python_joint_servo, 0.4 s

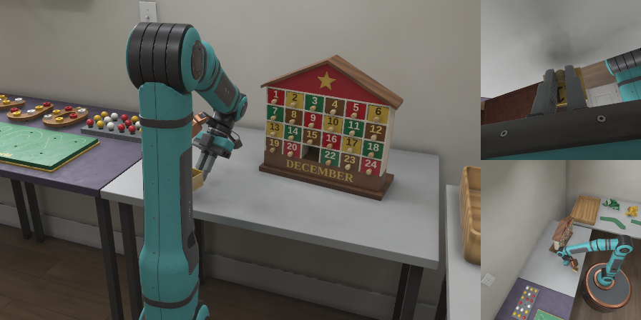R joints -19 0 121 15 94 -158, 432 191 50, -62 6 -78, -11 -99 1, 13. Base. Camera -545 -535 671, 77 47 -43, 52 -85 1
arm.servo_j([-0.333, 0.000, 2.119, 0.267, 1.642, -2.764])
arm.gripper.move(0.013)
base.move(0.000, 0.000, 0.000)

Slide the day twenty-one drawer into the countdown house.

arm.servo_j([-0.132, -0.094, 2.194, 0.463, 1.543, -2.470])
arm.gripper.move(0.009)
